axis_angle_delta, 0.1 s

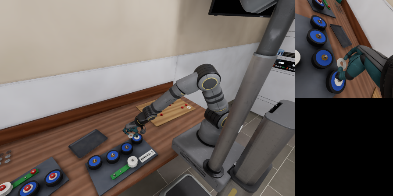R 342 360 925, 1 0 -100, 80 60 0, 17, tips 14 18 91, 14 58 92, 5 37 53. Base. Camera -183 633 1540, 69 -51 -51, -58 -81 3

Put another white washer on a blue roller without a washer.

position: -1.6 3.7 -1.4; rotation: 0.06 0.09 0.99 4.0; gripper: 0.2; thumb: 0.0 0.5 -0.2; index: 0.1 -0.9 -0.3; middle: 0.0 0.0 0.0
base: 0.0 0.0 0.0
